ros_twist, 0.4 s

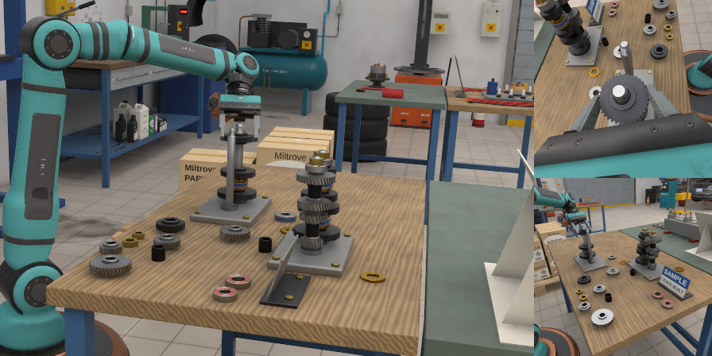R 509 297 201, 18 -68 -71, -97 -26 0, 78. Base. Camera 983 -1557 536, -20 95 -23, 97 22 5

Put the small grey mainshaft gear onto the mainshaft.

twist: {linear: {x: 0.001, y: 0.000, z: -0.106}, angular: {x: 0.00, y: 0.00, z: 0.00}}
gripper: {position: 0.066}
cmd_vel: {linear: {x: 0.000, y: 0.000}, angular: {z: 0.000}}
